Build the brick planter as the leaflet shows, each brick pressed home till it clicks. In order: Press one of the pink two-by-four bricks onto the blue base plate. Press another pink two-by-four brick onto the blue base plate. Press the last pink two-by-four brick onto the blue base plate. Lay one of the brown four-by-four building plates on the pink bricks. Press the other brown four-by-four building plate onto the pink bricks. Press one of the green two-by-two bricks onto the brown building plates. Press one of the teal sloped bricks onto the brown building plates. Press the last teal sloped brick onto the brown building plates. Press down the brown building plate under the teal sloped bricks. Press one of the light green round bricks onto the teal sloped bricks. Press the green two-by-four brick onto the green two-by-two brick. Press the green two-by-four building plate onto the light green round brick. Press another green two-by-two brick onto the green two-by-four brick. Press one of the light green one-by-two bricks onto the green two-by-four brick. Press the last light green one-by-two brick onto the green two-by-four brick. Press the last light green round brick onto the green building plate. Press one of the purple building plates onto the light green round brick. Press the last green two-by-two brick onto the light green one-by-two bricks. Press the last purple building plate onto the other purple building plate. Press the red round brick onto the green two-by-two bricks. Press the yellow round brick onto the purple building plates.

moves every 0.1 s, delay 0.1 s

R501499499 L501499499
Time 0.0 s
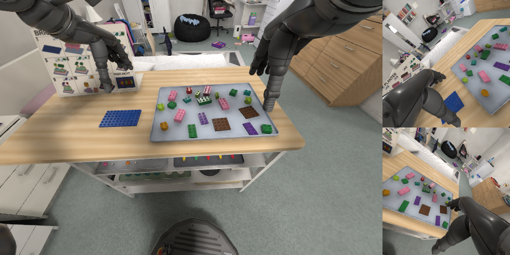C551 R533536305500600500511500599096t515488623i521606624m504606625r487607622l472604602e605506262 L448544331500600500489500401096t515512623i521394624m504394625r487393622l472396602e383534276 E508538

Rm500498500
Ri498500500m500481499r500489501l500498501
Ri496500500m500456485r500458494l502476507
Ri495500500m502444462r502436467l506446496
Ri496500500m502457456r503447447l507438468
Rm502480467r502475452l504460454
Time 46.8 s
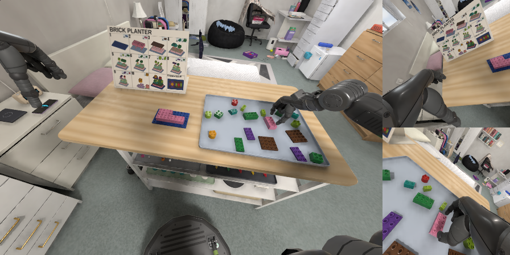C550 R596598351489599499497500600029t515516624i515577625m507543574r490541566l478539559e636552256 L415546315501600500522500402096t515512623i521394624m504394625r487393622l472396602e377550251 E489540

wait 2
R498501499501500500500
R497504500
R497506499
R498505499
R499505499
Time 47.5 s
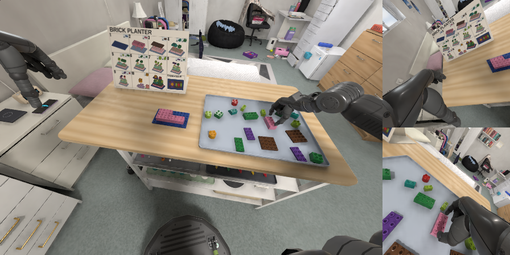C550 R595600351490599500497500600029t515516624i515577625m507543574r490541566l478539559e636552256 L415546315500600500522500402096t515512623i521394624m504394625r487393622l472396602e377550252 E489540

R500504499
R500502499
R500500499
hold
Rt500505500i500495500
hold
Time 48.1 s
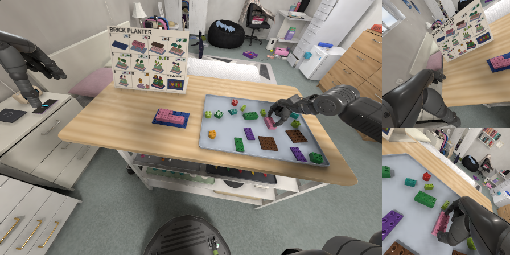C550 R595602351489599500497500600029t515516624i515577625m507543574r490541566l478539559e636552256 L415546315500600500522500402096t515512623i521394624m504394625r487393622l472396602e377550251 E489540

Rt500505500
Rt500505500i500495500
Rt500505500i500495500
Rt500505500i500495500
Rt500506500i500499500
Rt500507500
hold
Rt500508499
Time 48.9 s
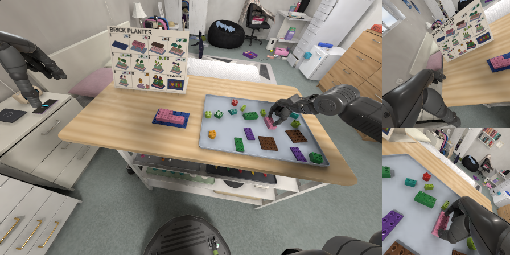C550 R595602351489599500497500600022t515522625i515574626m507543574r490541566l478539559e636552256 L415546315501600500522500402096t515512623i521394624m504394625r487393622l472396602e377550252 E489540

Rt500509499
hold
Rt500505499i500495499
Rt501509497i501489498m500500499r500500499l501500499
Rt501514496i502484497m500500497r500500497l501500497
Rt501515496i502484497
Rm500500497r500500497
Rm500500497r500500497l501500497
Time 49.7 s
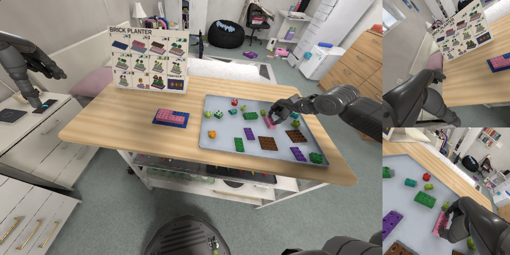C550 R595602351489599500497500600019t515525625i515574626m507543571r490540563l479539557e636552256 L415546315501600500522500402096t515512623i521394624m504394625r487393622l472396602e377550252 E489540

Rm500500497
hold
Rm500500497r500501497l500500498
hold
R500499499
R500498499m500500497r500501498l500501499
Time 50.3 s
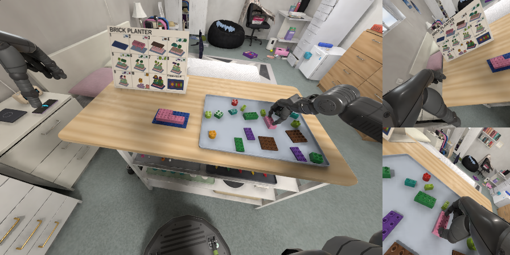C550 R595602351489599500497500600019t515525625i515574626m507544566r490541558l479539553e636552256 L415546315501600500522500402096t515512623i521394624m504394625r487393622l472396602e377550252 E489540

R500495499
R499491499t501512498i502488498m500501498l500501499
R497485499500497500500t501508498i501491498r499501499l500501499
R492480499500493500500m500501501r499501500l500501500
R481475501500489500500r500500501l500501501
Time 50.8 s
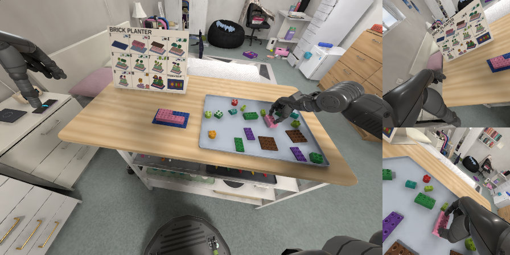C550 R594599351489599500495500600020t515524625i515574626m507544563r490542557l478541552e636552256 L415546315500600500522500402096t515512623i521394624m504394625r487393622l472396602e377550251 E489540

R469472502500485500500i501492499m500500502
R457474503500482500500
R449480504500481500500
R444486504500480500500e488484531 Le500499500
R444489504500480500500
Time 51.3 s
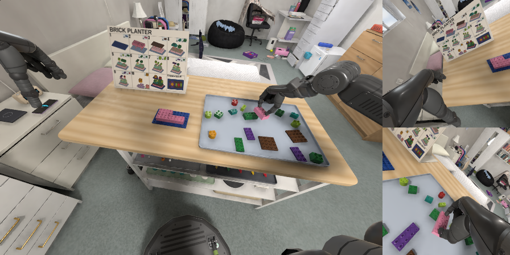C550 R576588352490599497468500595020t515524624i515574626m507544565r490542558l478541553e633548265 L415546315500600500522500402096t515512623i521394624m504394625r487393622l472396602e377550252 E489540

R444491504500480500500t500509498i501491498
R444495503500481501500t500508499i501492499
R444497504500481501500
R444498504501481501500e475490535
R443500504501480500500r500500501e471490536
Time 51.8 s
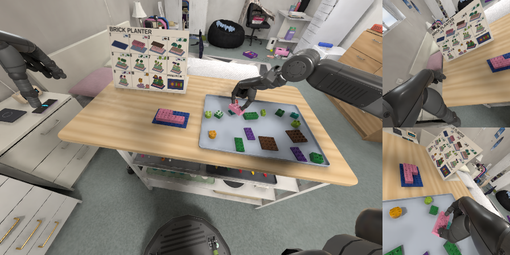C551 R548585354492599493438500579020t515524625i515574626m507545566r490542558l478541553e624541281 L416546315500600500522500402096t515512623i521394624m504394625r487393622l472396602e377549251 E489540

R444501504501480500500t501509498i501491498e468490535
R444502504500480500500t500508498
R444503504500480501500t501509498
R444505504500481501500t501511498i501490499r500500499
R445506505500481501500t501512497i501489498m500500499r499501498l500500499
